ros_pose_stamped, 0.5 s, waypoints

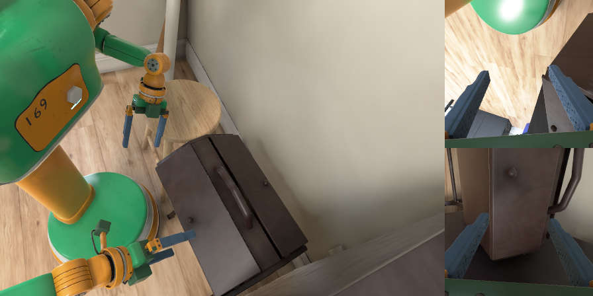R 364 -61 598, 52 61 -59, 38 45 80, 80. L 143 156 570, 0 -54 -84, 69 61 -39, 80. Camera 428 -179 1245, -9 52 -85, 93 36 12
right_pose: {position: {x: 0.3635, y: -0.0614, z: 0.5983}, orientation: {x: 0.307, y: 0.838, z: 0.423, w: 0.156}}
right_gripper: {position: 0.0800}
left_pose: {position: {x: 0.1432, y: 0.1556, z: 0.5700}, orientation: {x: 0.358, y: 0.891, z: -0.261, w: 0.102}}
left_gripper: {position: 0.0800}

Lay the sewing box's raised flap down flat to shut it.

finished: true
